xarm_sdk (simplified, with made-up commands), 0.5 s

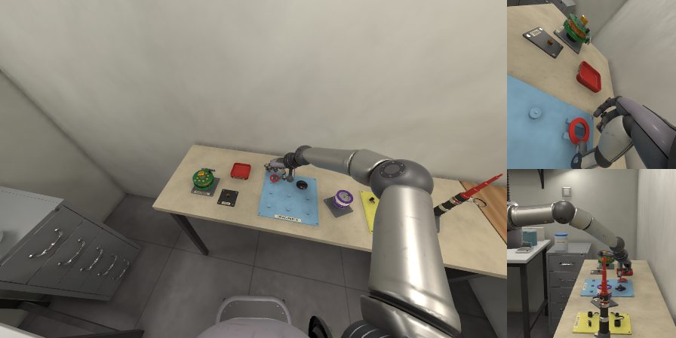R 605 -85 33, 0 0 -100, 60 80 1, 30, tips 13 10 91, 13 69 91, 6 36 62, -8 34 55. Base. Camera 130 0 620, 66 1 -75, 2 -100 0
arm.set_servo_cartesian([604.7, -84.8, 32.9, 179.7, 0.0, 143.1])
arm.set_gripper_position(320)
arm.move_thumb(12.7, 9.6, 91.0)
arm.move_index(12.9, 68.9, 91.2)
arm.move_middle(5.6, 36.2, 62.2)
arm.move_ring(-8.5, 33.5, 55.5)
base.move(0.0, 0.0, 0.0)

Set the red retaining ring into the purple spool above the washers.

arm.set_servo_cartesian([604.5, -85.8, 17.9, 179.6, 0.1, 143.0])
arm.set_gripper_position(313)
arm.move_thumb(12.7, 10.6, 90.5)
arm.move_index(12.9, 66.9, 91.2)
arm.move_middle(5.6, 36.5, 61.6)
arm.move_ring(-8.4, 33.5, 55.6)
base.move(-0.1, -0.1, 0.0)
